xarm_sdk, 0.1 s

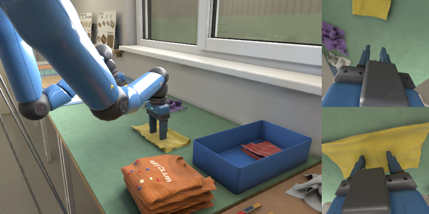R 525 95 794, 0 0 -100, 0 -100 0, 63. L 463 296 877, 31 0 -95, -95 0 -31, 31. Base. Camera 41 -688 1209, 51 80 -32, 84 -54 0
right.set_servo_cartesian([524.7, 94.6, 793.9, -180.0, -0.2, -0.1])
right.set_gripper_position(573)
left.set_servo_cartesian([462.9, 296.4, 876.9, -162.1, 0.0, -89.9])
left.set_gripper_position(284)
base.move(0.0, 0.0, 0.0)

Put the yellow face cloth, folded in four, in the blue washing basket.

right.set_servo_cartesian([524.1, 94.8, 789.6, -179.8, 0.3, -0.1])
right.set_gripper_position(484)
left.set_servo_cartesian([463.6, 296.8, 876.5, -162.1, -0.1, -89.9])
base.move(-0.1, 0.0, 0.0)
